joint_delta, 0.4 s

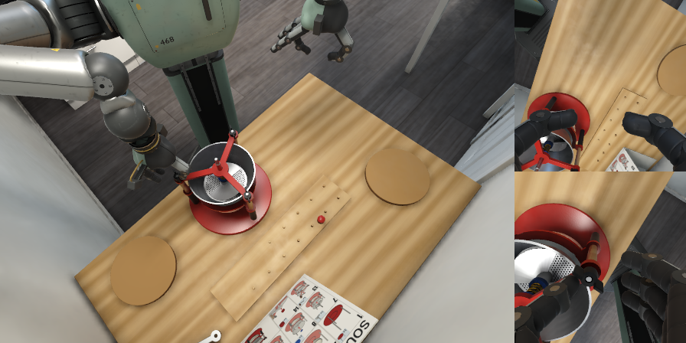R joints 128 38 -117 129 -69 21 -56, 414 -165 217, 0 0 -100, -58 -81 0, 41, tips 0 -30 145, 23 29 147, 0 29 147, -23 29 147. L joints 159 54 -121 136 -84 46 29, 344 260 353, 0 0 -100, 71 70 0, 40, tips 0 29 129, 23 -102 129, 0 -28 130, -23 -102 129. Torso joints 779. Base. Camera 806 -38 873, -42 10 -90, 37 93 -7

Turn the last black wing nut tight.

R509546483505482492486501t500500500i500500500m500500500r500500500 L501500501501500501501500t500500499i500500501m500499500r500500500 B500500500
